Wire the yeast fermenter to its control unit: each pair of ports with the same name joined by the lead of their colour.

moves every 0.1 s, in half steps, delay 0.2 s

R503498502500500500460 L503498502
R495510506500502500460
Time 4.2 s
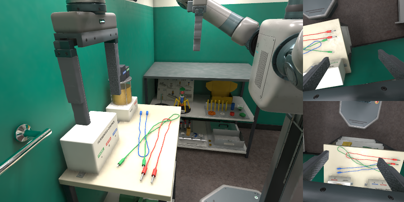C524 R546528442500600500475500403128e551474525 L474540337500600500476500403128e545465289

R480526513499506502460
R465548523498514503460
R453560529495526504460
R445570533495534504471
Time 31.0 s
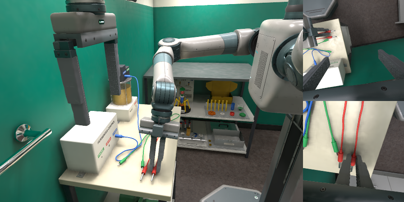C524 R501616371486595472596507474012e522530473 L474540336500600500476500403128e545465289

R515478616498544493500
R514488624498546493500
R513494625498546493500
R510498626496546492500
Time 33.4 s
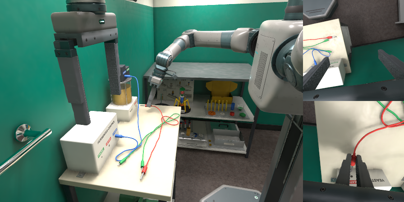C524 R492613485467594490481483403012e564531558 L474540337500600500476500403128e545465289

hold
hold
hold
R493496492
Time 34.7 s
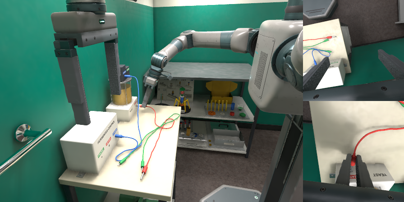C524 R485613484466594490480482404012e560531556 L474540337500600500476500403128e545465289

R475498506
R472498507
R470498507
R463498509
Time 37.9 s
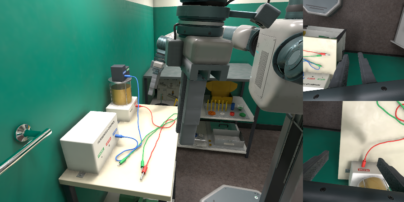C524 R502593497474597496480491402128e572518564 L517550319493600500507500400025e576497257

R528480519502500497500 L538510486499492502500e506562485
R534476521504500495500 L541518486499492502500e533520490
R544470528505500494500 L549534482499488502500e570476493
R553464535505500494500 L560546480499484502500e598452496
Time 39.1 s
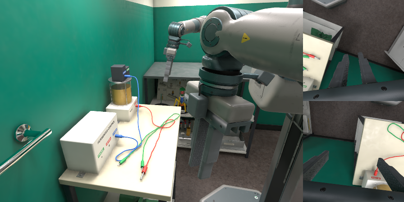C524 R523579511483598503480500402128e590510573 L521574325489599496535500406025e570520255

Re498494499 L444528571496480505500e364602570
L436532582496478505500e365574586
L426536592496476505500e371546588
L422540596496474505500e379524594
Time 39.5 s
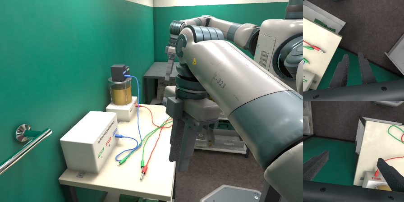C524 R524578511483598503480500402128e591509573 L511580337487599493547500412025e545541266

L421540598498472506500e391506591
L422540596497472508500e400492592
L422540596497472508500e407480593
L422542596498474506500e416472592
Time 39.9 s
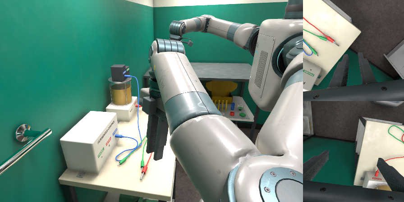C524 R524578511483598503480500402128e591509573 L497587354487598489561499421025e525544283

L422542594498474506500e422460594
L424542590498474506500e429468597
L429542584498474506500e438486599
L439546574499478504500
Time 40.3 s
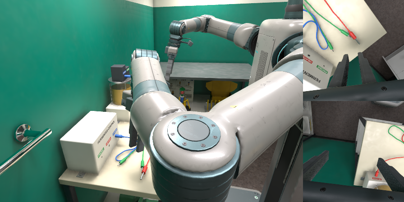C524 R524578512483598503480500402128e592509573 L483595371486598483573499432025e510538300

L451548561500482503500
L466552542500486503500
L479544524
L493528510
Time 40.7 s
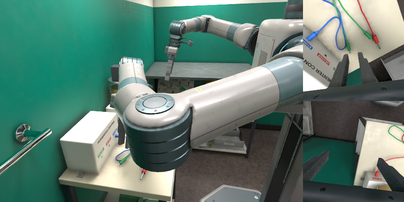C524 R524578512483598503480500402128e592509573 L473603383487597480581499441025e503540314

hold
hold
hold
hold
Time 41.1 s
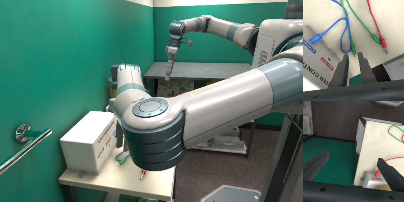C524 R524578512483598503480500402128e592509573 L472607384486597480582500443025e503543315

hold
hold
R500498497
L502496497
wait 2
L503498500
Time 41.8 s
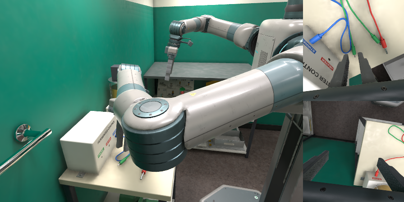C524 R524578511483598503480500402128e591509573 L472607384486597480582500442025e503543315

hold
L501500498500498500495
L490516483498498506500
L480536467494496511500
L476554462493496512500
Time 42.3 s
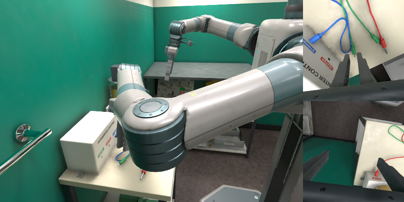C524 R524578511483598503480500402128e591509573 L471607384485597480582501443020e503543315

R502498497 L481558468494498511500
L489552482
L498540493
L504522505
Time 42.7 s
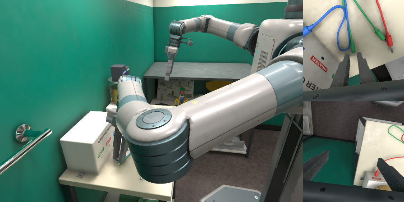C524 R524578511483598503480500402128e591509573 L468617378480595476583503444020e505548313

L512510514502500501500
L516502519e494500515
L519500522
L518500523
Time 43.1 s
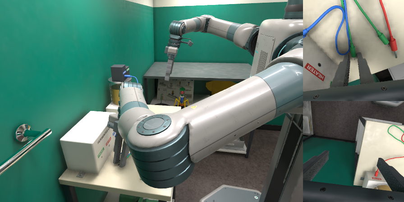C524 R524578511483598503480500402128e591509573 L469620379479595476583504444020e505549314

L518500523
L512500517
hold
hold
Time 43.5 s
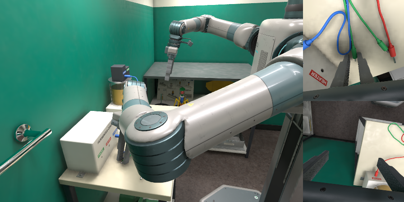C524 R524578511483598503480500402128e591509573 L471620383479595476583504444020e504549317

L504500501501500498480
hold
L502500501
hold
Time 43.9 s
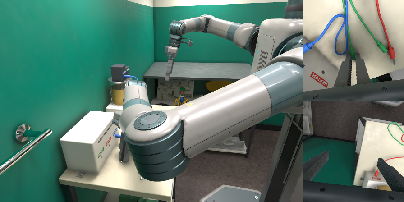C524 R524578511483598503480500402128e591509573 L471620384480595476583504444011e504550317

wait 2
L501500498502500501510
L502498501
L510498513
L518500523
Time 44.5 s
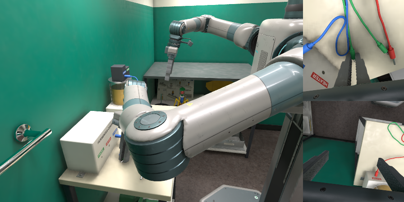C524 R524578511483598503480500402128e591509573 L471620384479595477583504444021e504550317

L518500523
hold
hold
hold
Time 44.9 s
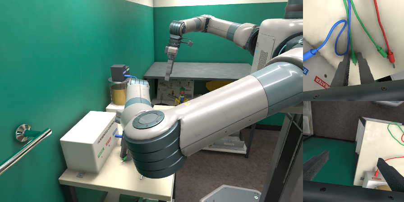C524 R524578511483598503480500402128e591509573 L473620387479595476583504444021e503550320

L503502500500498500479
hold
L501500498500500500500
hold
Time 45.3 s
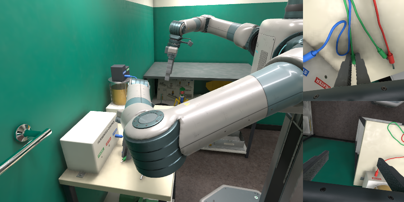C524 R524578511483598503480500402128e591509573 L474620387479595476583504445011e503551320

hold
hold
L501484498500502500500
L502468497500508500500
L501458496500518500500
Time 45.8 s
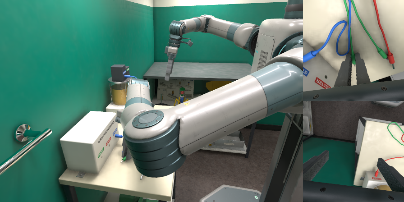C524 R524578511483598503480500402128e591509573 L474620387479595476583504444011e503550320

L502462494500528500500
L500466493498536499500
L500468490498540499500e505470474
L500474483500544497500
